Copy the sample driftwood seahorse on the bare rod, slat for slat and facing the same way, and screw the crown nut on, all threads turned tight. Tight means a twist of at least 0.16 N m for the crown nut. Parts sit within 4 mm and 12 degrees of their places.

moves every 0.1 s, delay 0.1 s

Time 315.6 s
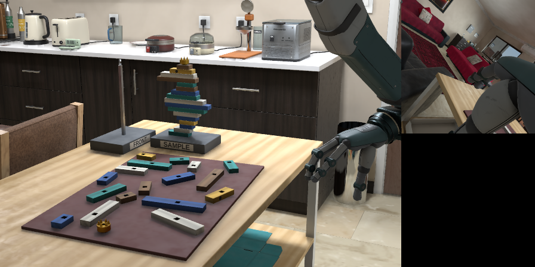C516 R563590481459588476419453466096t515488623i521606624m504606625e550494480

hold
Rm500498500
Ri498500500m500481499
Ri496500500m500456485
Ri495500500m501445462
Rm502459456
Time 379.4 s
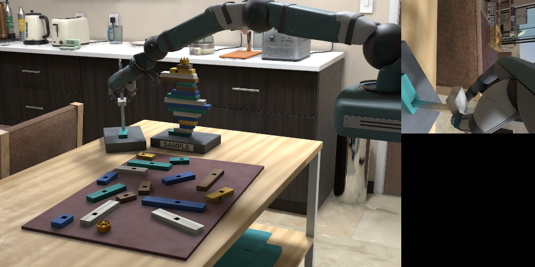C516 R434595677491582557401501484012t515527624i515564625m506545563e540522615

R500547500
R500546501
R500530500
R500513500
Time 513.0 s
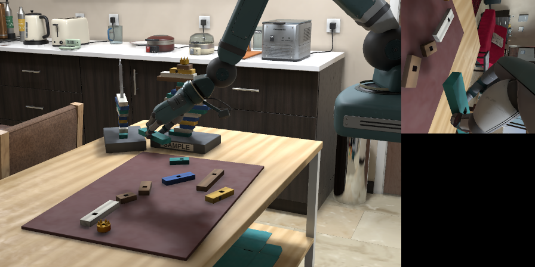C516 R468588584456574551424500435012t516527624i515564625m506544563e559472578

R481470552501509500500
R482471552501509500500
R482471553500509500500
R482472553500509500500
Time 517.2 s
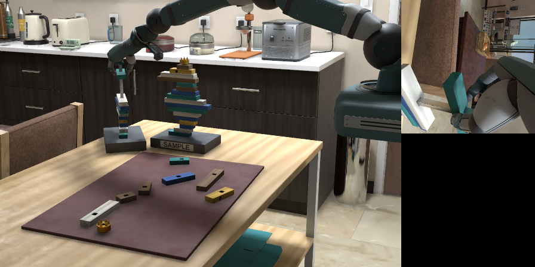C516 R434573677486575564403501477012t516527624i515564625m506544563e543507613

R500533499
R500515499
hold
hold
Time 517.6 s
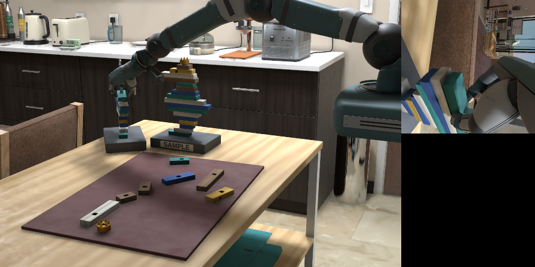C516 R434585677485575564403501477012t516527624i515564625m506544563e542512614

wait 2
Rt501510498i502489497
Rt500499500i500499500
Rt500498500i500502500
Rt500496500i500504500
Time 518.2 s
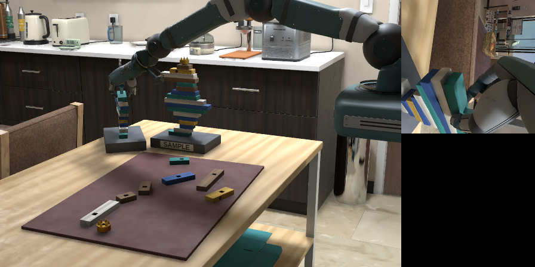C516 R434585677485575564403501477014t516525624i515565626m506544563e542512614

Rt500493500i500510500m500500502
R500500501t500492500i500510500m500499506
Rt500497500i500506500m500500507
Rm500500506
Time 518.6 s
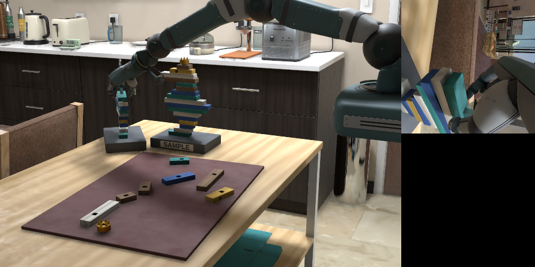C516 R434585677486575564403501477024t515519624i515573626m506544565e542512614

Rm500500506
hold
R502497494
R505492484499499501500
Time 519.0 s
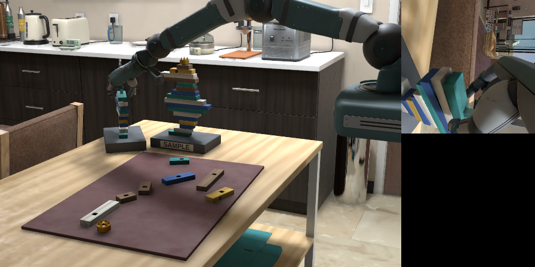C516 R434585677486575564403501477025t515519624i515575626m506544573e542511614

R509488472497500501500
R513488462494501502500
R518490454490504504500
R523494448486507505500
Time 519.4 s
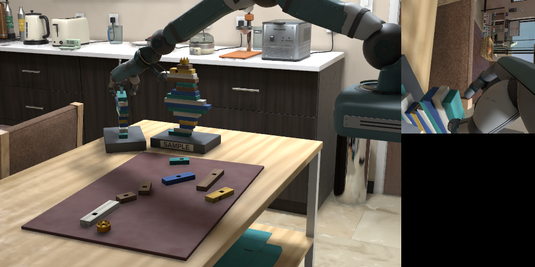C516 R438581666484578561403498477025t515519624i515575626m506544574e545500609

R526498446482510506500
R527503446479512507500
R528508447477514507500
R530512448476515507500
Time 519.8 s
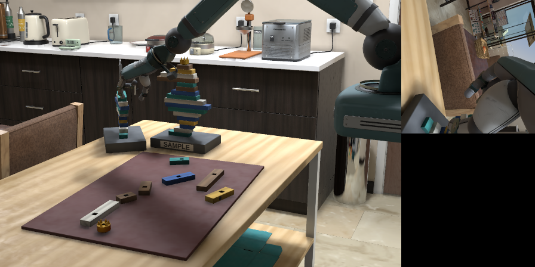C516 R450581639482591538402482496025t515519624i515575626m506544574e553481598

R530515449475516506500
R530518450474517506500
R531522452473517506500
R531525453473517506500
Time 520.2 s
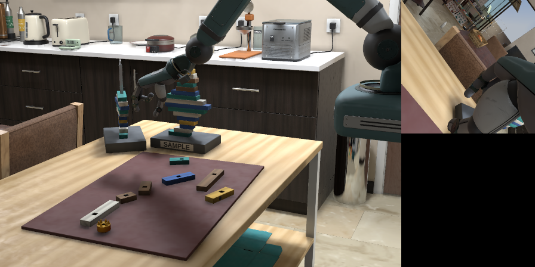C516 R464588616478597507407477527025t515519624i515575626m506544574e557475592

R531528454473517505500
R530532455473517504500
R528534460475516504500
R524535466478514503500
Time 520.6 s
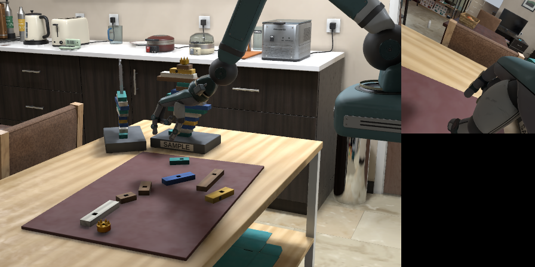C516 R475599598469593479418485555025t515519624i515575626m506544574e555477588

R518533474484510502500
R511529484490506501500
R505520492495503500500
R502509496
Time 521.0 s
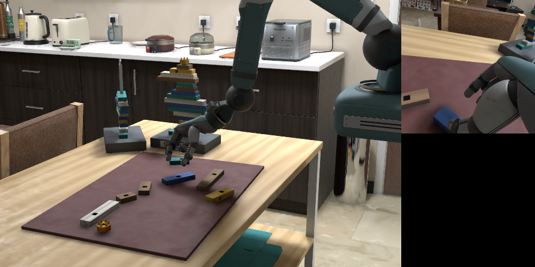C516 R484614586462584462428499570025t515519624i515575626m506544574e546487586

hold
R500500500500500500500
hold
R499505500
